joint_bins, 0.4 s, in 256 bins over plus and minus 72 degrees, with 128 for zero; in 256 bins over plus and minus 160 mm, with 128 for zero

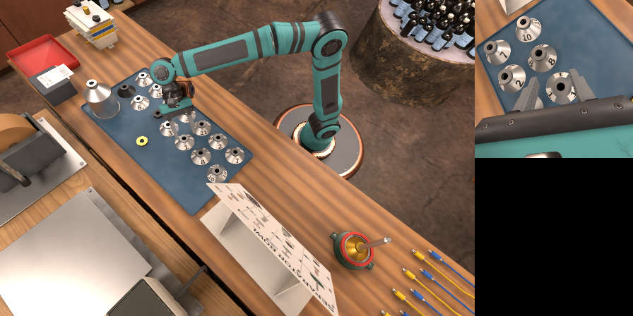R joints 21 18 87 39 88 70, 796 -127 76, 7 64 -76, 99 -11 -1, 54. Base. Camera 961 377 874, -31 -35 -88, -84 53 8

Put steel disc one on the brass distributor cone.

128 129 128 128 127 127 126 128 128 128
